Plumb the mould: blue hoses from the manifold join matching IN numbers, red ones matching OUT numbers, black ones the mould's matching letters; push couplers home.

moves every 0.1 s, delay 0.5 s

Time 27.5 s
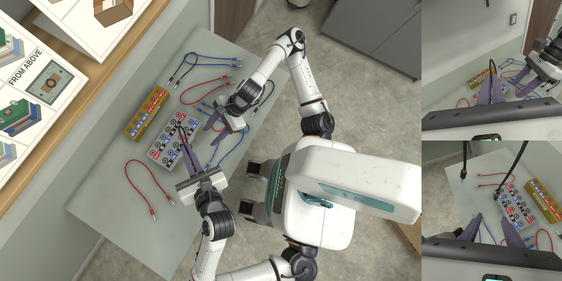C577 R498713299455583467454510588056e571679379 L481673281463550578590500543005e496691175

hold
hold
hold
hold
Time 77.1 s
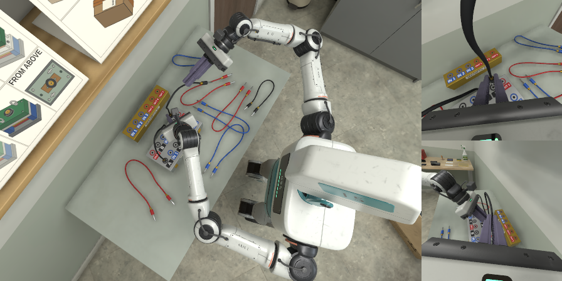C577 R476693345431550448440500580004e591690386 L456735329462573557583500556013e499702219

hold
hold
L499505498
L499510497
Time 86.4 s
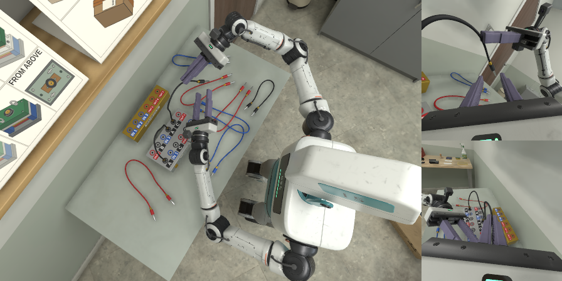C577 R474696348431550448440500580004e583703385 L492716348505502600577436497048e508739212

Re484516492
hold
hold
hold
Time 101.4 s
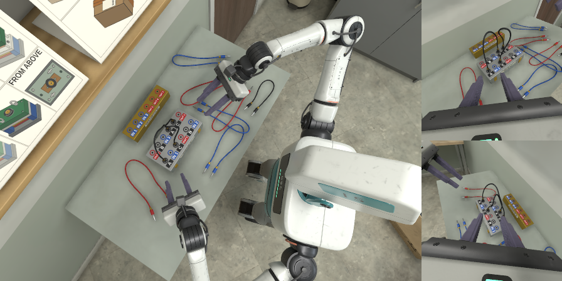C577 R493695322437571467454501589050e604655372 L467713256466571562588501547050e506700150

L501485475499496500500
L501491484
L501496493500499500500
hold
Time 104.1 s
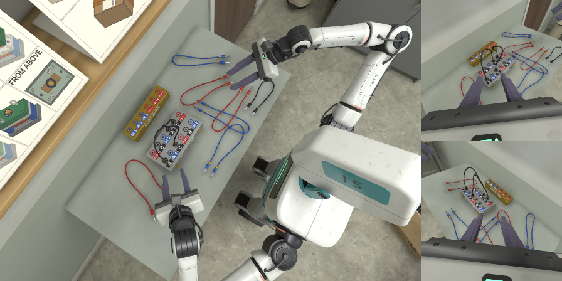C577 R521695351430571488483500599050e639655365 L469695266476571567594500533050e492694159

B500500466
L499500499 B500500479
R499500499 B500500492
R498500499 L499500498
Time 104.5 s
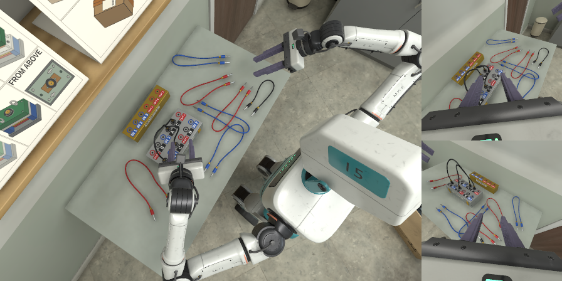C577 R544695365429571503504501600050e663655354 L476695292491571570599500513050e475694184

hold
hold
hold
hold
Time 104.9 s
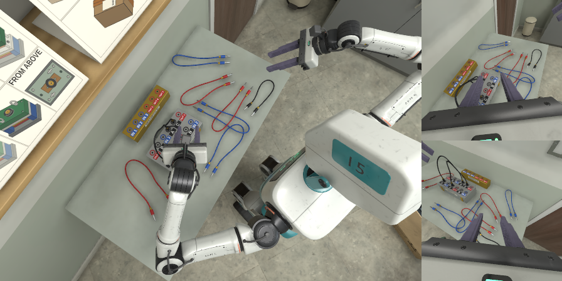C577 R555695369430571509513500599050e675655346 L480695303497571571600500504050e469694197

R501500501500501500500
R504499504499502500500
R508497508497504501500
R513496513495507502500
R517496516494510502500
R521496519492512502500
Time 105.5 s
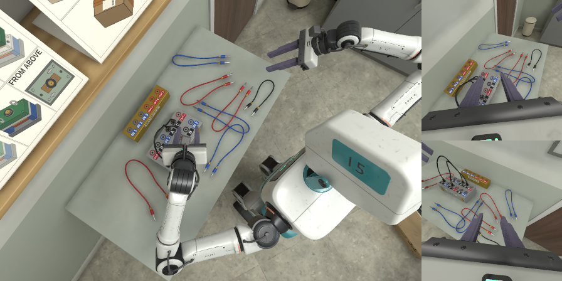C577 R554695369430571509513500599050e674655345 L480695302497570571600500504050e469695197

R524496521490513503500
R527498523489514503500
R530501523487515503500
R531503521485516504500
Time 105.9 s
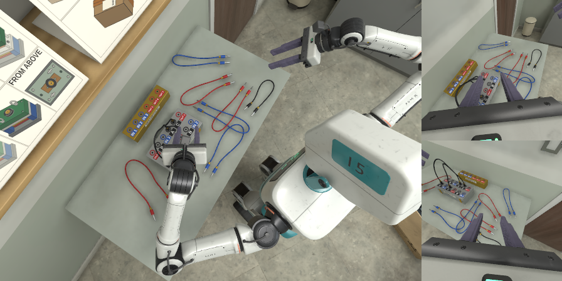C577 R558694372429570511520505598050e677657345 L480695302497570571600500504050e469695197

R531506520482517505500
R530510518480517504500e513529502
R527514515479515504500e509531505
R523517511477514503500e506531507
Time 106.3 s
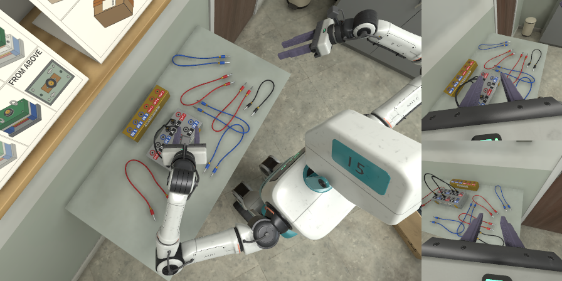C577 R568692381429569514538520590050e683663344 L480695302497570571600500504050e469695197

R518520507476513502500e502531509
R512523503476512501500e498530511
R506525499475510500500e494530514
R500524495475507499500e488528518
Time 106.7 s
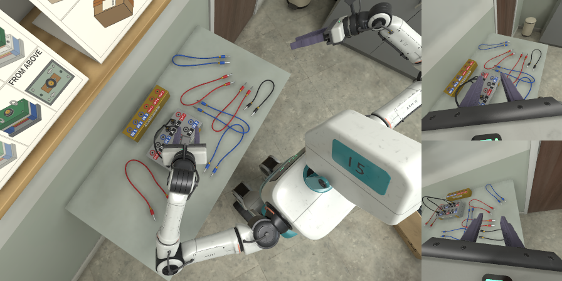C577 R581695390428568514555545570050e690675344 L480695302497570571600500504050e469695197

R495524493476505496500e483528520
R490522490477504494500
R487519487479503492500e473523524
R485516486481502489500e475507521
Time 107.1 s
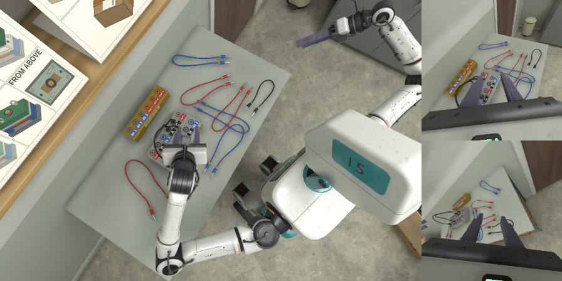C577 R589703394427568503564567537050e691689348 L480695302497570571600500504050e469695197

R485511485483501487500e475497519
R485509485486501486500e472496519
R486507486489501484500e470495518
R489504487491502483500e470493516
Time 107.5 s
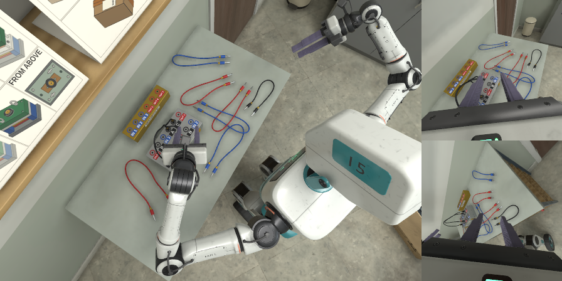C577 R587713391429569484569572504050e684702356 L480695302497570571600500504050e469694197

R491500489494502483500e472489514
R494499491496503483500e474485511 Le500501499
R496497493498503484500e476483508
R497495495500503485500e478482506
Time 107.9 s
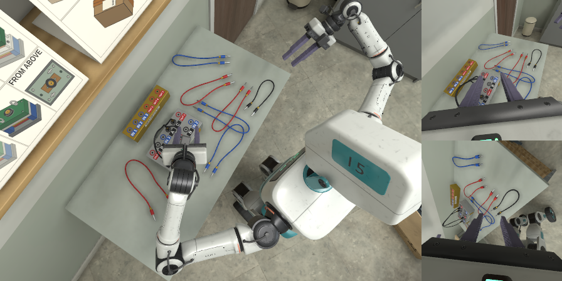C577 R581719384443575467581556486050e672703365 L480695302497570571600500504050e469695197

R499494497501504486500e481483504
R500494498502504487500e485484502
R501494498503504489500e486486502
R501494499503504491500e489488501
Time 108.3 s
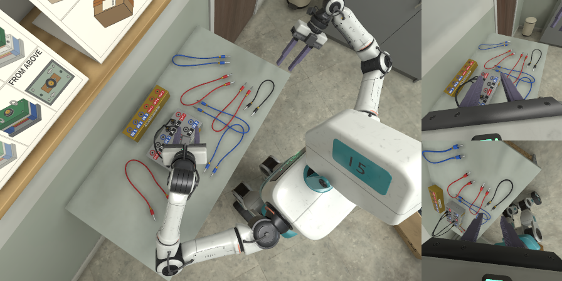C577 R577720379462584460592531478050e659698371 L480695302497570571600500504050e469694197

R501495500502503493500e492491500
R502496501501502495500e493491500
R501498500501501497500
hold
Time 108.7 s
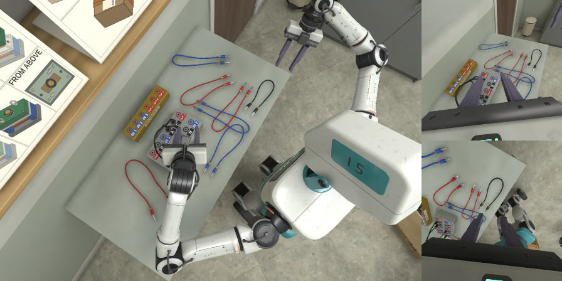C577 R576718378479591463596511473050e650691373 L480695302497570571600500504050e469695198

hold
R500506500500500500525
R499513499e506502499
R499526497e510505499
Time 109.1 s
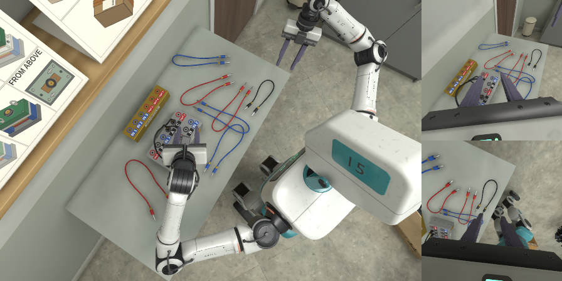C577 R577715378488594467595501468050e646686373 L480695302497570571600500504050e469695197

R499536496e512509499
R499541496
R499540497
R499530497
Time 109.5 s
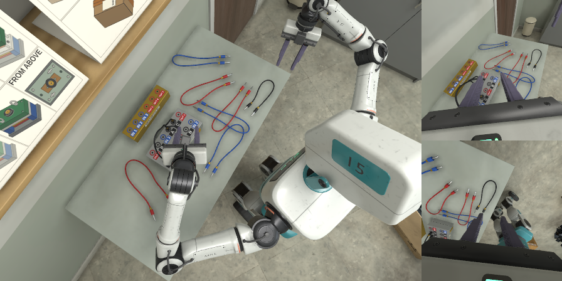C577 R577716377489594468595500468050e646686373 L480695302497570571600500504050e469695197

R499518498
R500508499
R500502500
hold
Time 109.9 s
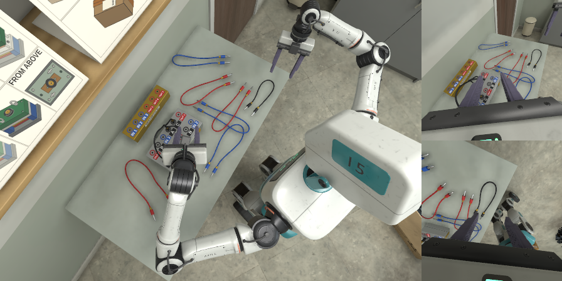C577 R577730376489594468595500468075e651690373 L480695302497570571600500504050e469695197

hold
hold
R499508498500500500460
R498518494500500500460
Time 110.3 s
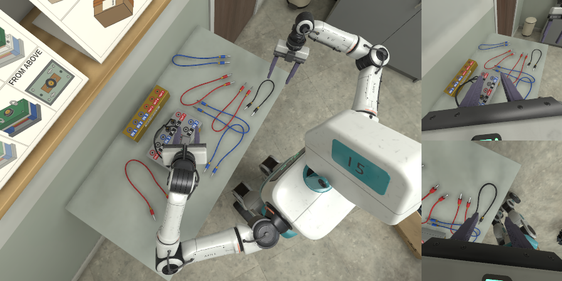C577 R576740375489594468595500468075e653693372 L480695302497570571600500504050e469695197

R497533490500500500460
R495545488
R495548488500500500473
R496544490
R498536493
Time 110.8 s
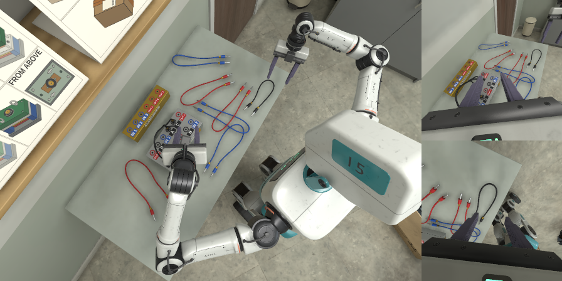C577 R576741375489594468595500468075e653694372 L480695302497570571600500504050e469695197

R499526497
R499516499
R500509500
hold
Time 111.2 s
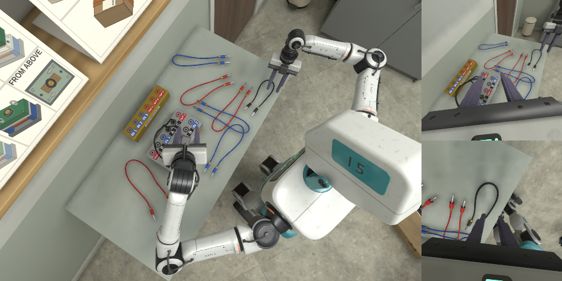C577 R574758370489594468595500468035e654699372 L480695302497570571600500504050e469695197

hold
R500502500500500500469
hold
hold
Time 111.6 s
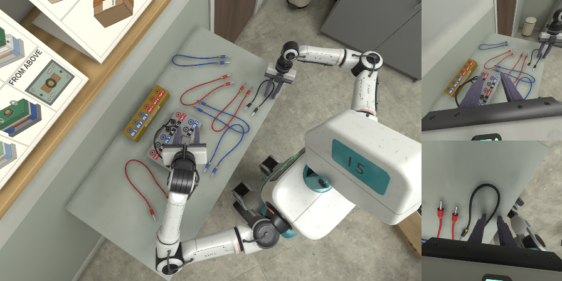C577 R574771368489594468595500468031e654703372 L480695302497570571600500504050e469695197

hold
hold
hold
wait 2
R501500500
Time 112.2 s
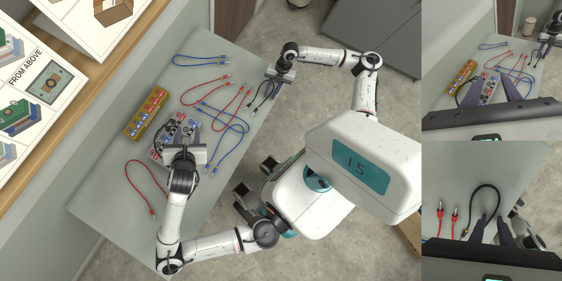C577 R574771368489594468595500468021e654704372 L480695302497570571600500504050e469695197

R501498499500499500500
R501493499501498499500
R500487500502497499500
R498483500503497499500e497489502
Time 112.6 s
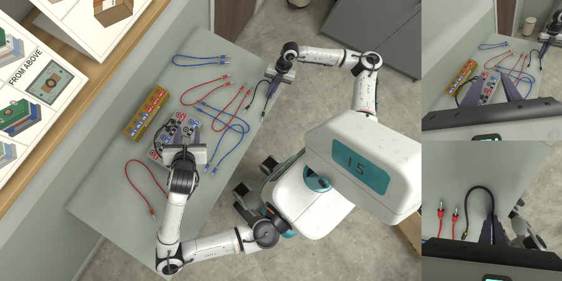C577 R573771368489594468595500468005e654704372 L480695302497570571600500504050e469695197

R498480499503496499500
R498477499504494500500
R497476498505493500500
R496473498506492500500
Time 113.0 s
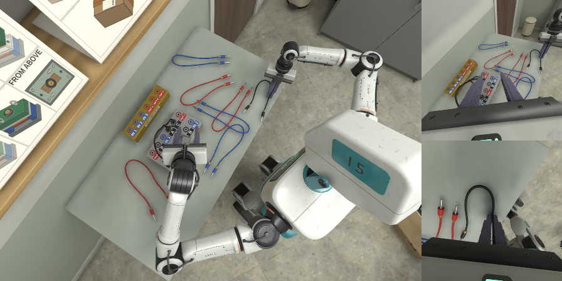C577 R574769368490594469595500470005e654703372 L480695302497570571600500504050e469695197

R496471498507491500500
R495469497509490500500
R493468496510489500500
R492469495510488501500
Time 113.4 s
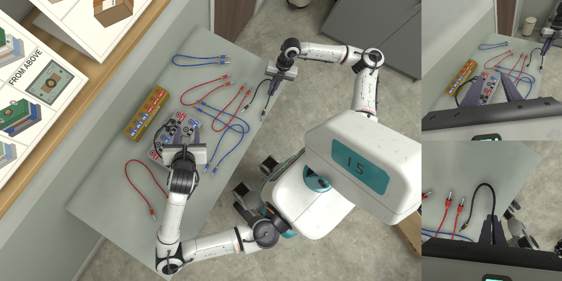C577 R573760367493596474597501477005e652699373 L480695302497570571600500504050e469695197

R492470496510488501500
R491472496510487501500
R489474495511487502500
R489476494511487503500
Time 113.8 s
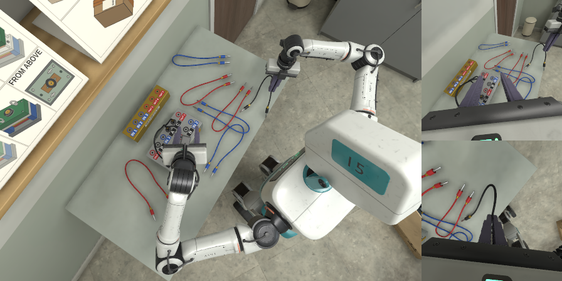C577 R571747366495599485600503492005e649694373 L480695302497570571600500504050e469695197

R489477494511486503500
R488477494511486503500
R487477494511486503500
R486477493511486503500
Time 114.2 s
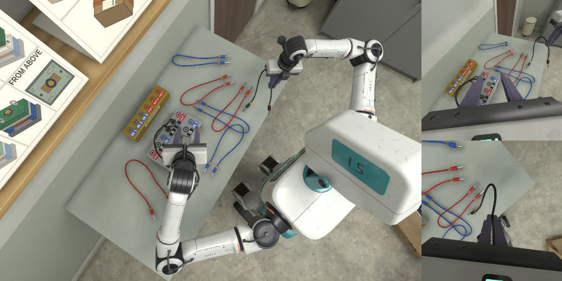C577 R567734364495600500599505512005e643687374 L480695302497570571600500504050e469695197

R484477492510486504500e491484496
R482477491510486504500
R480477490509485504500
R478477489508484505500
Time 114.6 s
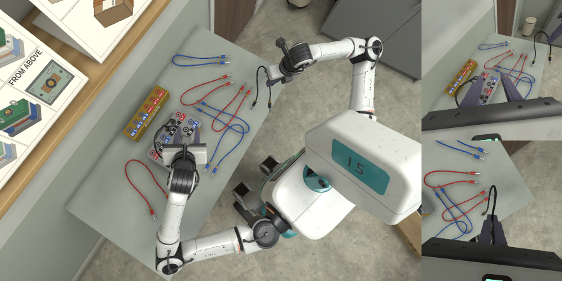C577 R562723362488598516594506533005e638681373 L480695302497570571600500504050e469695197

R476476488507484505500
R474476487506484505500
R472476486505484505500 L500501500500500500506
R470476486505484506500 L503504501500501500500
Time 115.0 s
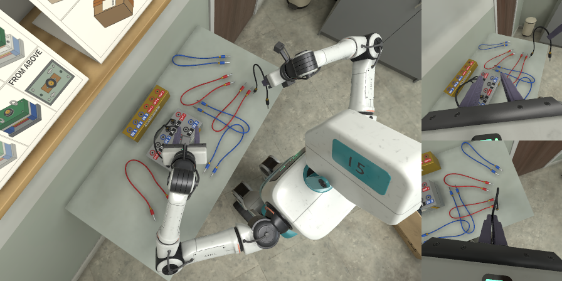C577 R554713358478594527584504554005e633675371 L480695302497570571600500504050e469695197

R469476485505483506500 L506509502501503499500
R468477484504483505500 L512517504501506498500
R468477483503484505500 L517524506502509498500
R470479485502485505500 L522531507502511497500
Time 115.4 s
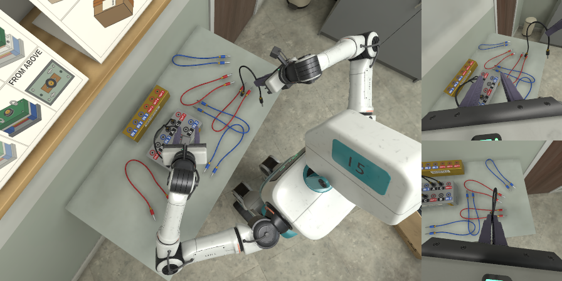C577 R543703352465589530568503573005e628671369 L480695302497570571600500504050e469695197

R473480486502486505500 L525534508502512497500
R476483487502488505500 L523533508502511497500
R479485489502489504500 L519528506502510498500
R482487491502490503500 L514519504502507498500
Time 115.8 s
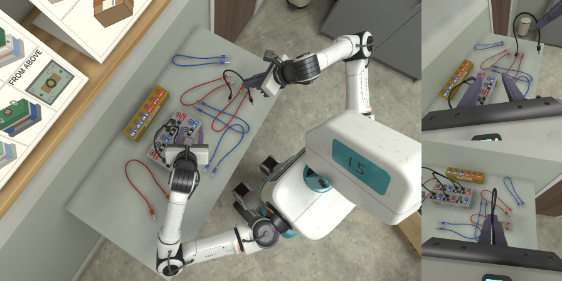C577 R530692345451584524547502588005e620668367 L484701303503570572600499498056e469697196

R485489492501492503500 L509511502501504499500
R488491493501494503500 L504505501
R491493495501495502500 L501502500
R494495497501497501500
